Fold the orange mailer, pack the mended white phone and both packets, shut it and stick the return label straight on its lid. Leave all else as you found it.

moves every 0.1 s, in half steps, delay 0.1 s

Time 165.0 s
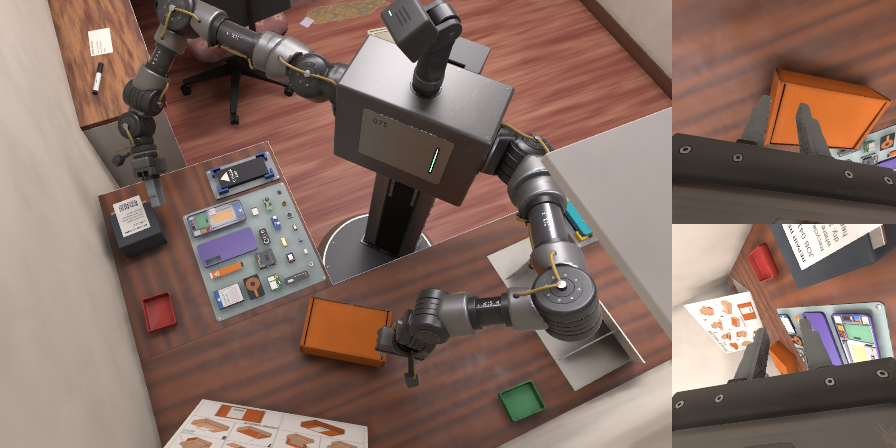C563 R390806416523554419499583555036e415727507 L544807316486599502403485518030e607704313

R450508543484500503500
R479506516493500501500
R491502505
R491502505497502500500
R490504507494502500500
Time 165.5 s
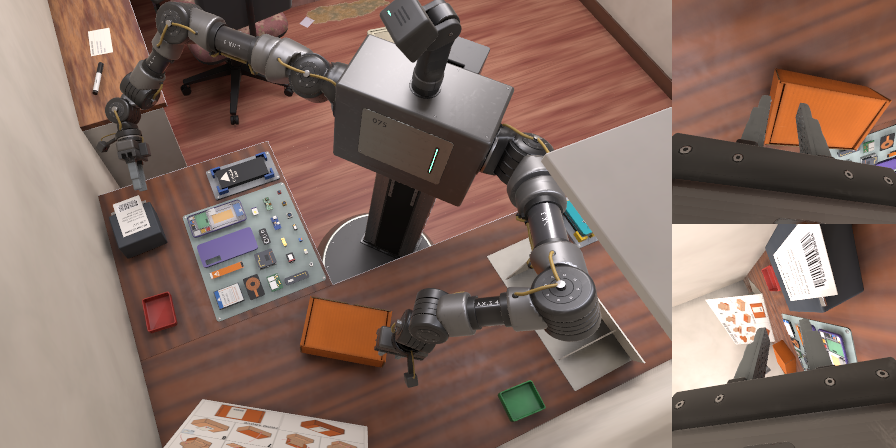C563 R377807427523545413496589545036e413732505 L544807316486599502403486518030e607704313

R488504508
R484504509497500500500
R484504509496500501500
R491502508
R483500505497500503500
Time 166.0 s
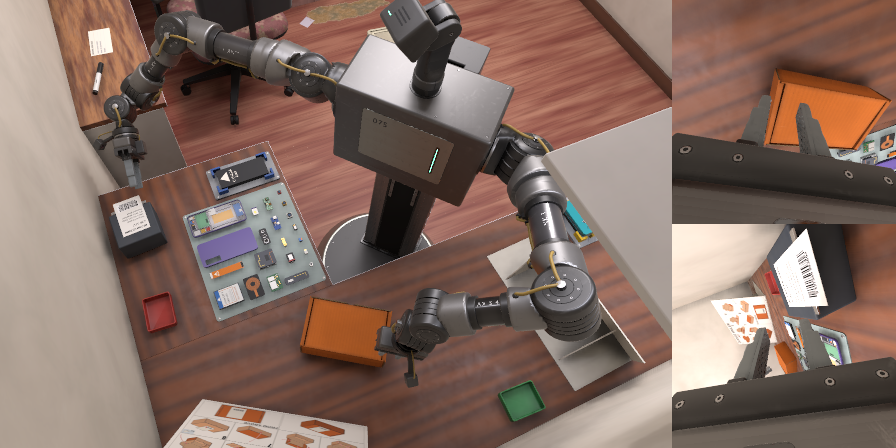C563 R373808430522541412496591541036e411737501 L544807316486599502403486518030e607704313

R476498506497502503500
R490502507496500501500e491560457
R506504503494496500500e497566467
R507502496493494498500
R497502506
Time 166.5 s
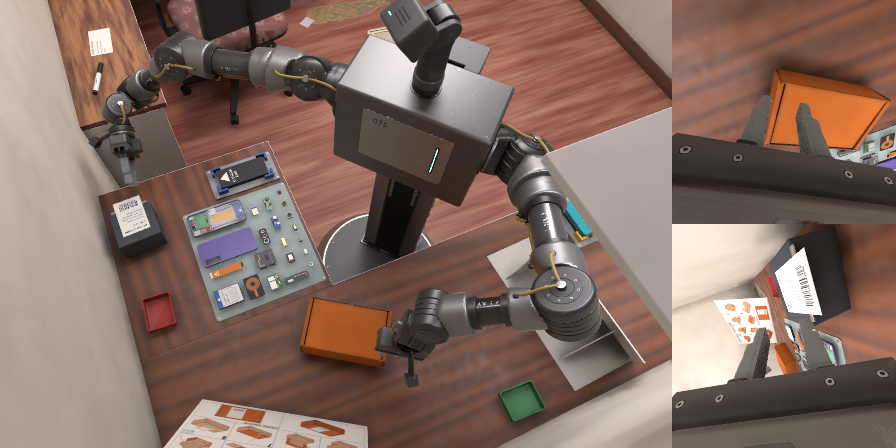C563 R370809431523539411494592539036e409749492 L544807315486599502403486518030e607704313

R488508516497502500500
R484514515496502501500
R481516512494500503500
R480516510494500503500
R480514507493500501500
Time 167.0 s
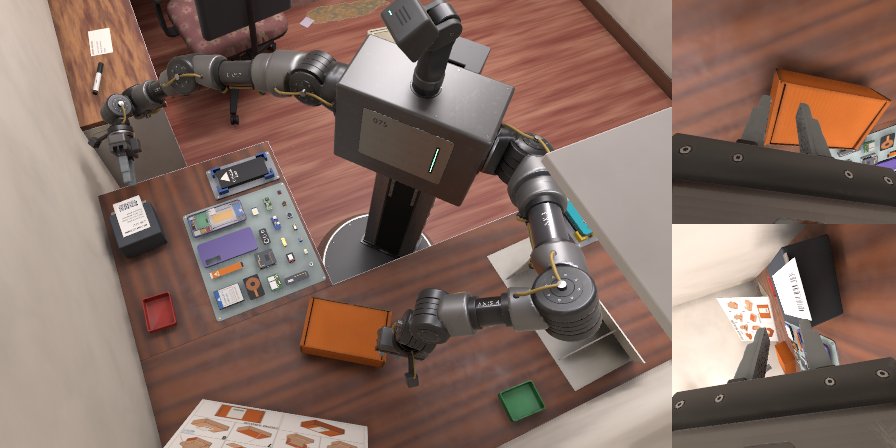C563 R367812434523536410493593535036e414764492 L544807316486599502403486517030e607704313

R481516506493500501500
R486518502494500503500
R493522490
R502524482
R504516486
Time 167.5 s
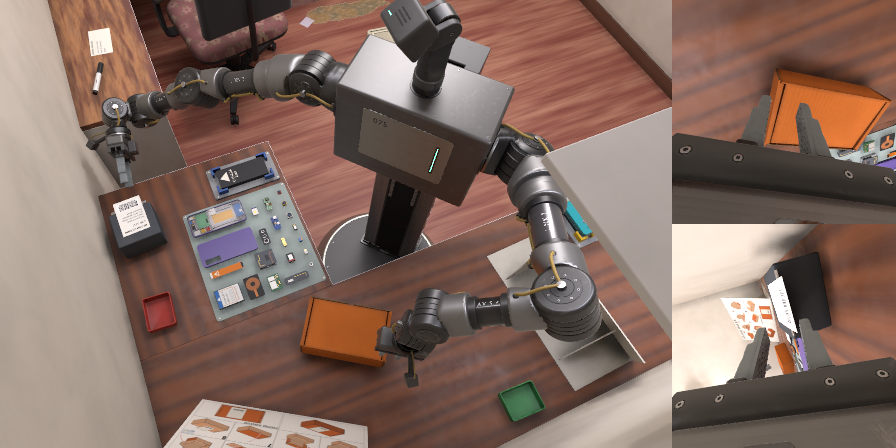C563 R363817435523531408492595530036e417773488 L544807316486599502403486518030e607704313

hold
hold
R501498501499500499500
hold
R499502496
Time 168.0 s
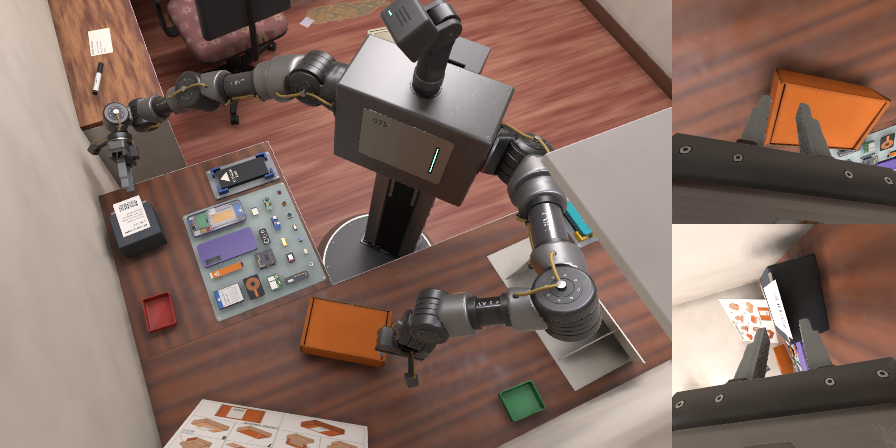C563 R363819434523531408492595530036e417774486 L544807316486599502403486518030e607704313

R501504480
R504508469
R506510465
R505508466
R504506472
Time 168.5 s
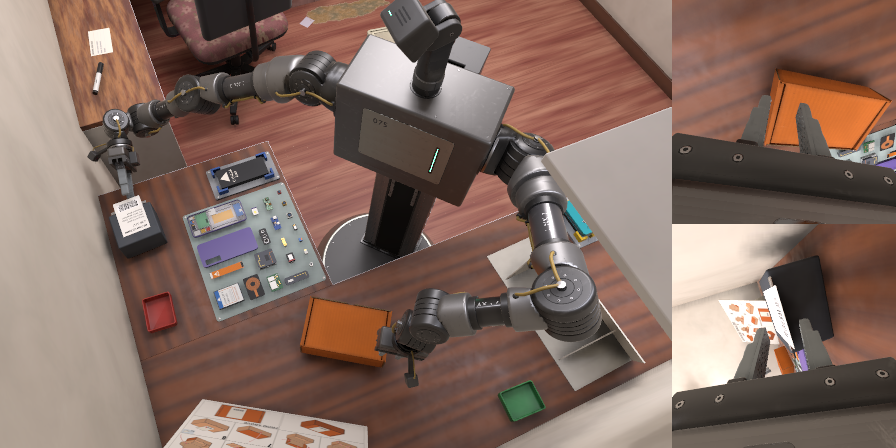C563 R364820428523531408493595530036e416775484 L544807315486599502403486517030e607704313

R502504482500500500464
R500502492
hold
hold
hold
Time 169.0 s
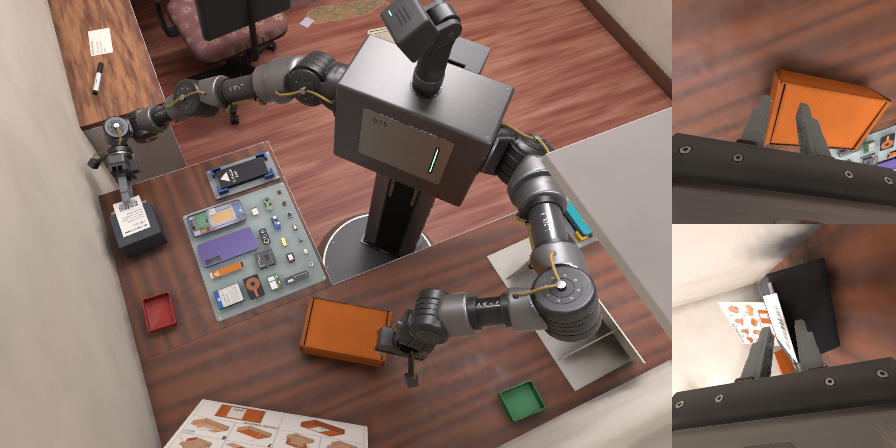C563 R364822423523531408493595530019e416776482 L544807316486599502403486518030e607704313

hold
hold
hold
hold
hold
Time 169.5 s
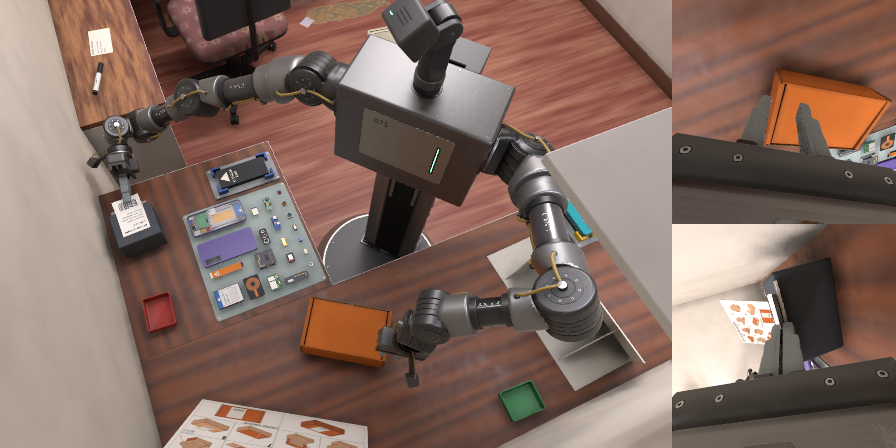C563 R365820423523529407491596528001e416776482 L545807315486599502403485518030e607704313

hold
R501504501 L497496500
R501494501e499488496 L497486500e500486500
R500480503e499474493 L500472500e500472500
R500460503e500458497 L503460500e500460500
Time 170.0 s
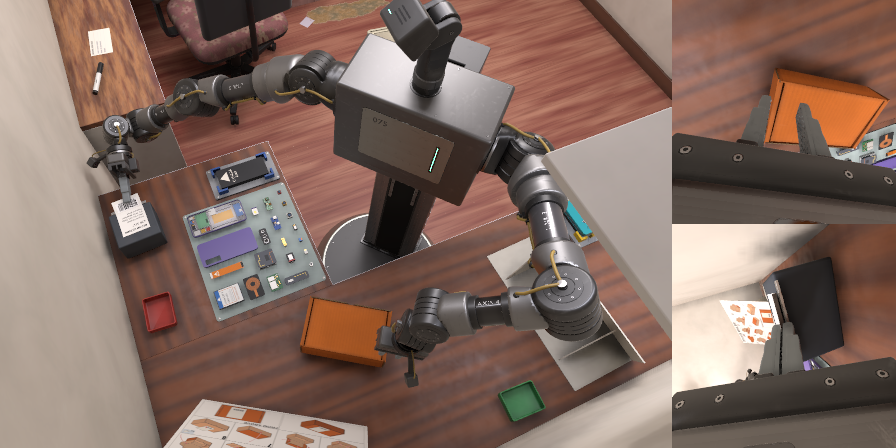C563 R365819423523530407492595529000e416775482 L544804315486599502403486518030e607703313

R501448501e497448503 L504450502e501454501
R500446500e496446504 L501446501e501450501
R500450500e497450503 L500450500e501452501
R500456500e500456500 L499456499e500458500
R500456500e500456500 L499456499e500458500
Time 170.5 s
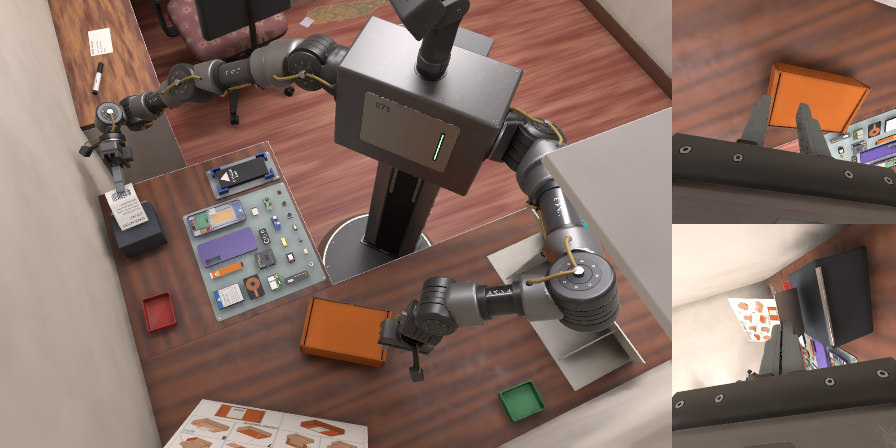C563 R365806424523531408493595530000e416762482 L544791316486599502403486518030e607690314

R501456499e500456500 L500456500e499456501
R503460500e500460500 L501460501e499458501
R501462501e501462499 L501462501e500462500
R500456500e500458500 L500456500e500458500
R500458500e499458499 L500458500e500458500
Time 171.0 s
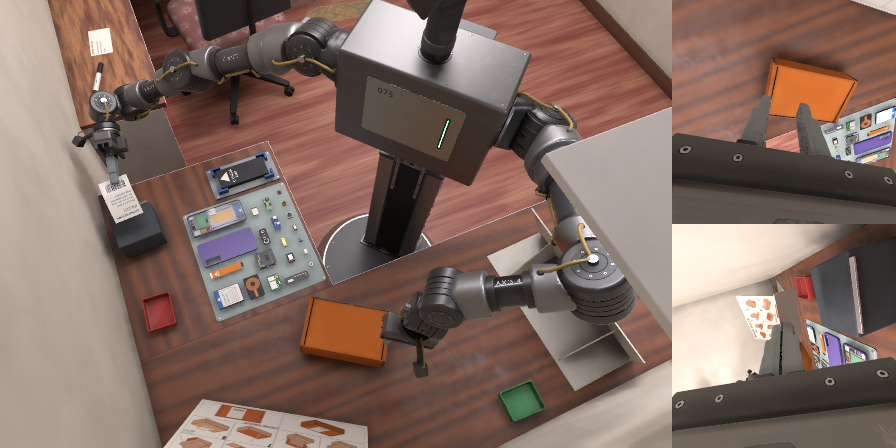C563 R365794424523531408493595530000e416750482 L544779316486599502403486518030e607679313

R500460500e499458499 L501460499e500460500
R501462499e500462497 L501464499e499462499
R501468499e503466494 L500470500e496466498
R500482500e503480494 L500482500e496478498
hold
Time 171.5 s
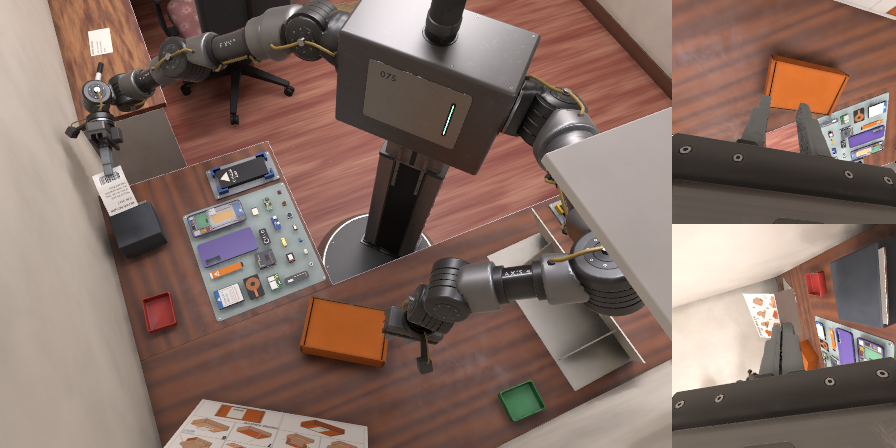C563 R365784423523531408493595530000e416740481 L544769316486599502403486518030e607668313

hold
R500498500
hold
L501498501
R506500497
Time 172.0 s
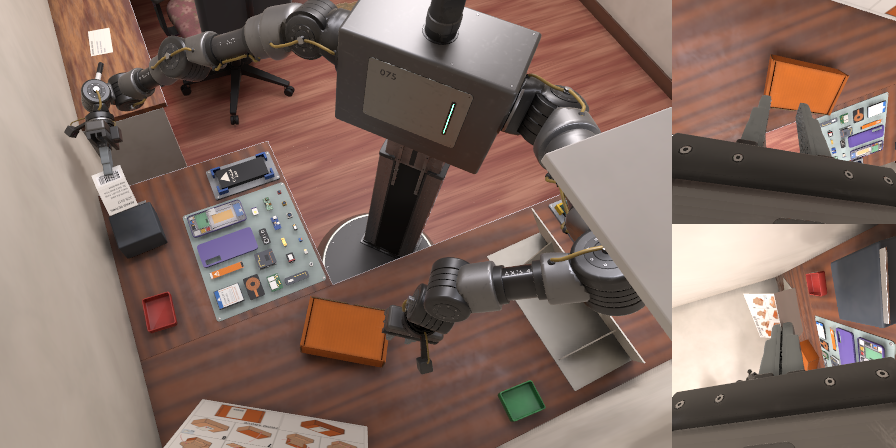C563 R365784423523531408493595530000e416739481 L544769315486599502403486518030e607667313

R519502485501502501500
R530504476501504501500e492480512
R529502479e488472511
R528500483497502500500e487470504
R526500482e483462496
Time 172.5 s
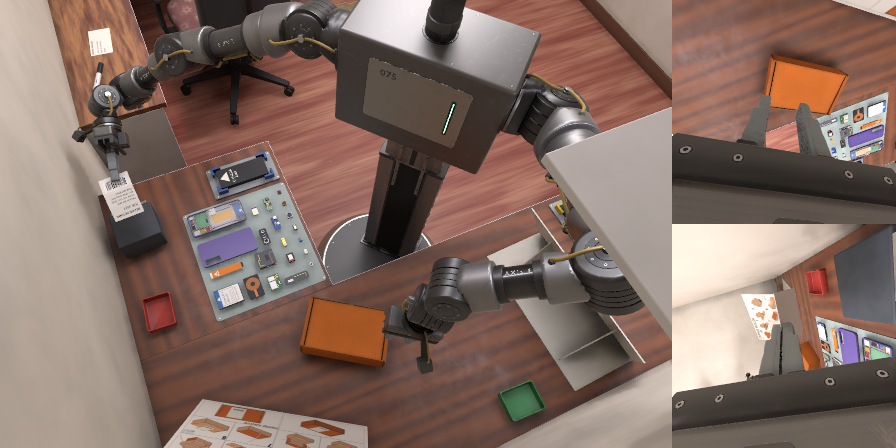C563 R370785419521531407493595531000e415735483 L544769316486599502403486517030e607667313

R525500486500502500500
R523502487500502500500
R522504491500504500500
R522504491500504500500
R526504487500504500500
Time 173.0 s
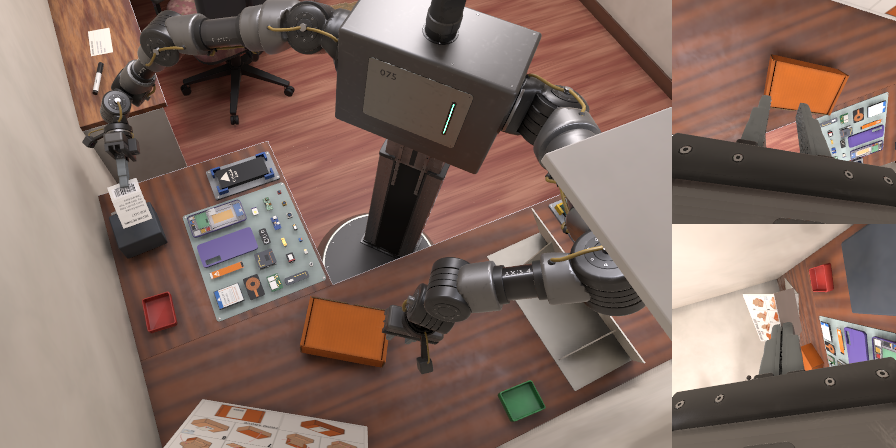C563 R376786415518530406494595530000e409723482 L544769315486599502403486517030e607667313

R544508471501506501500
R562510458501508501500e493444525
R578510452500508500500e501460531
R589510447500510500500e503478524
R592512441501510501500e501494507
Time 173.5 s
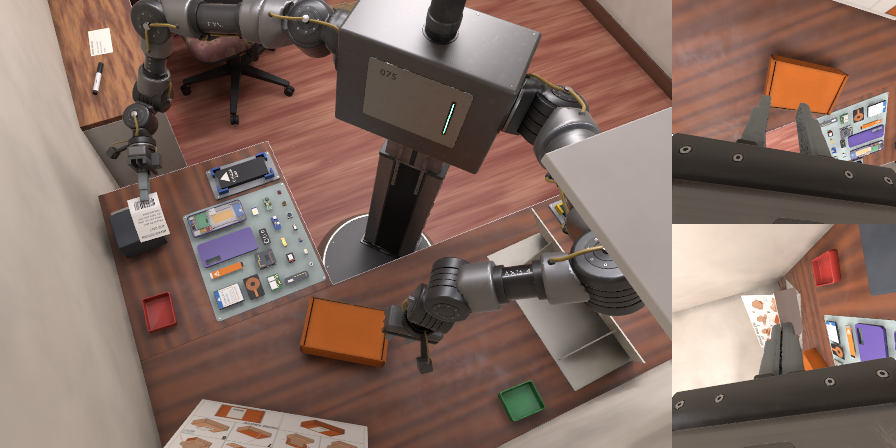C563 R392788405511530405495595530000e408711486 L544769316486599502403486518030e607667313

R591512440501510501500e500510494
R591512440500510500500e500524482
R591514440500512500500e500534473
R592512441501512501500e501542462
R593512445500512503500e502550452
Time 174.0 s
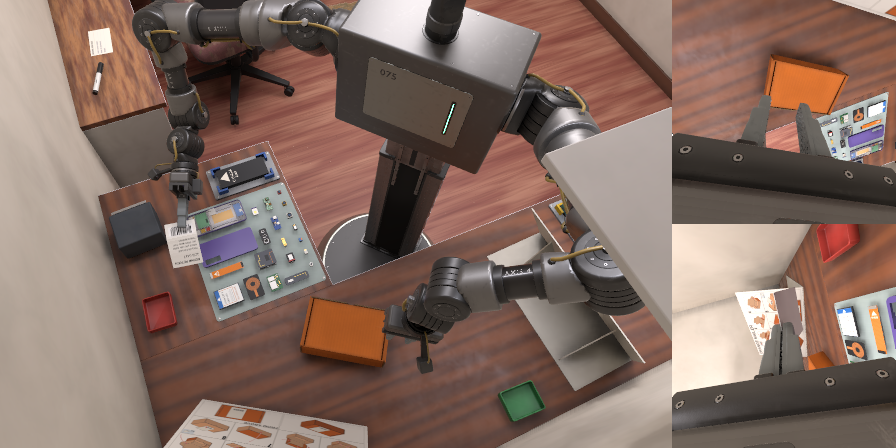C563 R417792388500531405497595531000e408715484 L544769316486599502403486518030e607667313

R597512450499512501500e509562444
R600512453500512500500e514570441
R599512457500512500500e524580440
R601512460499512501500e536590438
R604510463499512501500e551600440 L496508501
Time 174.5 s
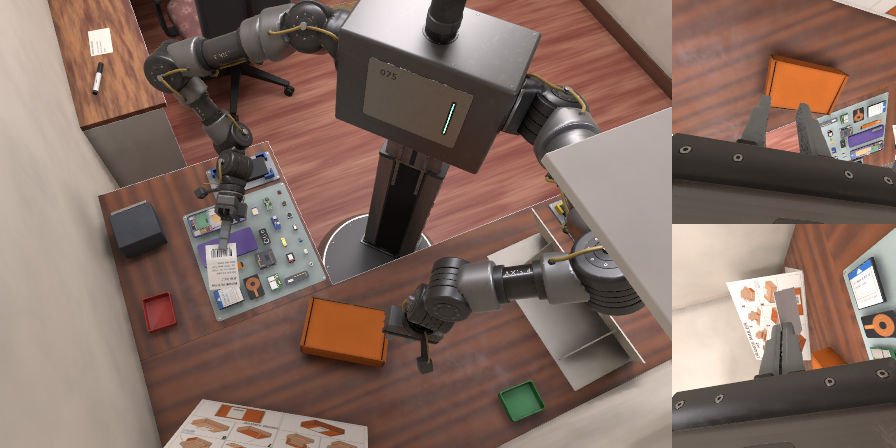C563 R443795375489531405500595531000e411732469 L544769316486599502403486518030e607667313

R605512462500512503500e569612457 L486522505
R604512460500512503500e589620479 L475538509500500497500
R601510463499512501500e608620491 L466548510
R601510466499512501500e625616498 L461556511499500496500
R600510464499512501500e642606502 L461558511
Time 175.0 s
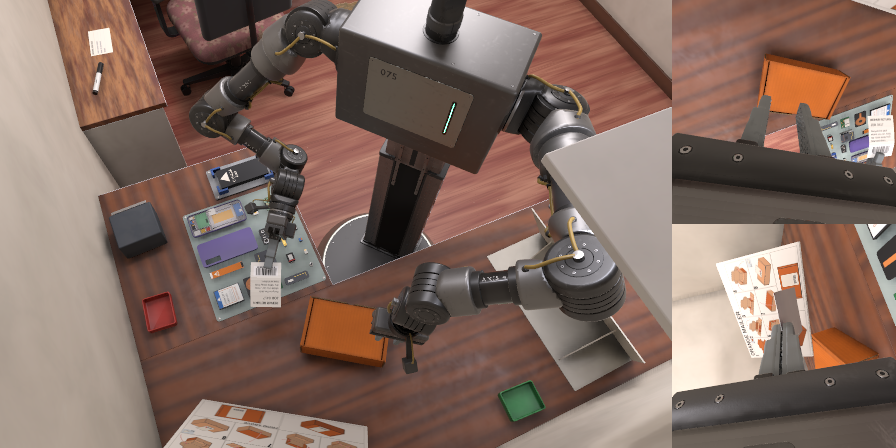C563 R472798365479530407502595531000e432763459 L538778317487599502402487517030e599672313

R604510463499512501500e658594503 L461558511500502497500
R605510462500512503500e667578503 L461556511500502497500
R605510462500512503500e675560503 L461558511499500499500
R601510463499512501500e674540502 L463558509497500497500
R596512460499510501500e662522494 L461558511
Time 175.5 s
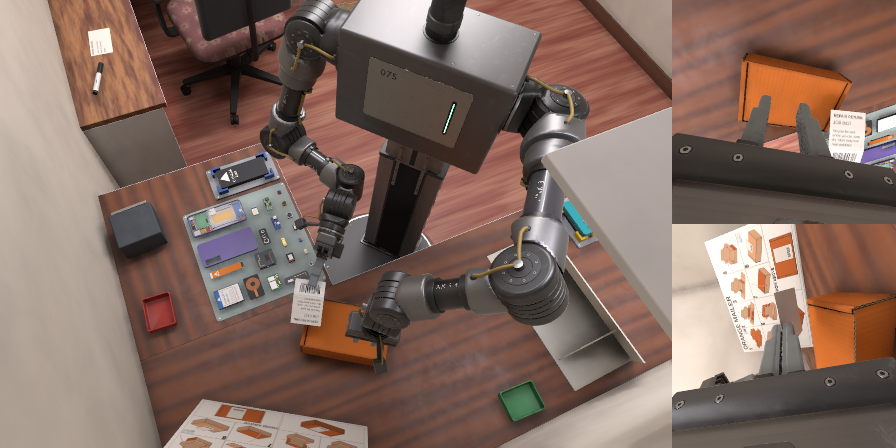C563 R500801354468530410504595531000e475786459 L527795320491600502402490518030e584685315

R582516453499506501500e625506474 L461556511499500499500e458560516
R560518454500504500500 L466550510500500497500e468560515
R536516459 L474540507e472544514
R518510473 L483524505499500499500e482526510
L491508502e491510505
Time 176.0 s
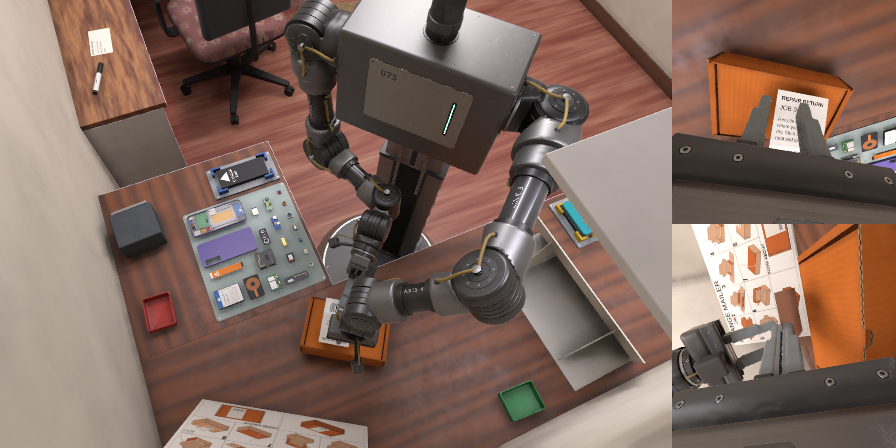C563 R516806343463530412505595530000e505789452 L519808322493600502402493518030e572699319

R503500500 Le499500501
hold
hold
hold
R499500499
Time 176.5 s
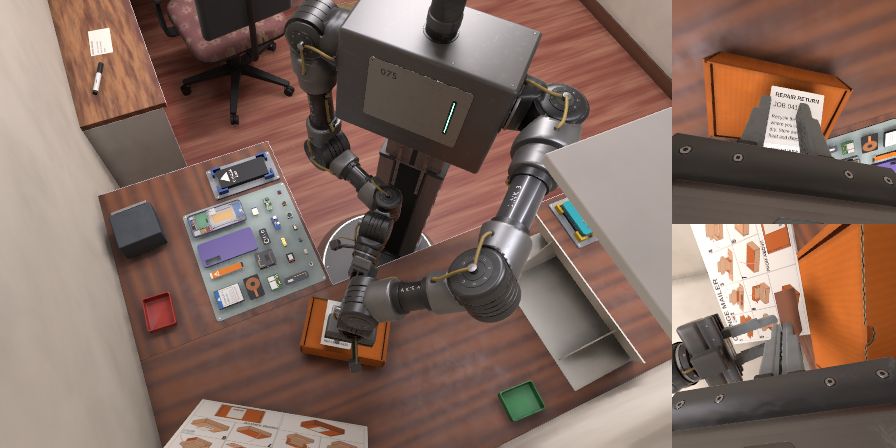C563 R517806342463530412505595530000e506788451 L518808323493600501402493519030e571701320

R499500499 L500500500
hold
hold
R501512501 L483506505499498493500
R501526501499498501500 L467512508496498487500
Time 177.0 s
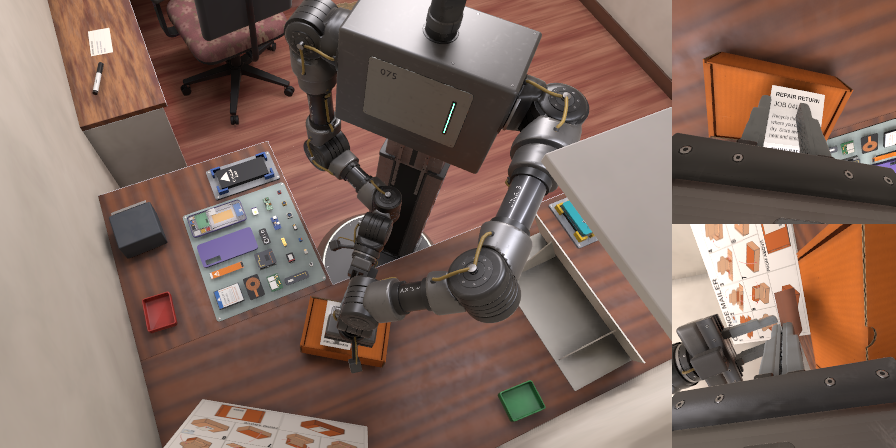C563 R517806342463530412505595530000e505788451 L518808322494600501402494518030e571701320

R500528506 L474516513498500489500
R499526511 L489520512499500496500
R504526513 L501524507
R508526512 L506526503
R505526509 L504528502
